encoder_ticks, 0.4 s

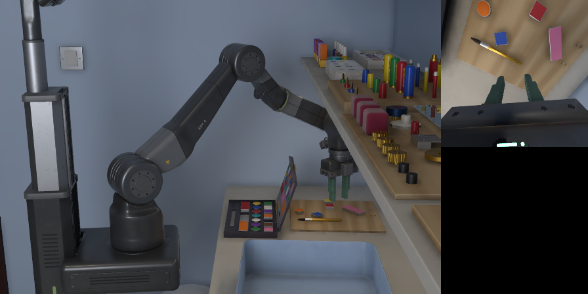R joints -25 56 59 1 64 -90, 665 209 99, 1 1 -100, 91 41 1, 37. Torso joints 425. Base. Camera 182 -1568 731, 7 97 -25, 100 -7 -2
1767,2688,2724,2056,2771,1026,37,425,0,0,2048

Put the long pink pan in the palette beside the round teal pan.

1731,2829,2466,2048,2896,985,37,425,0,0,2048
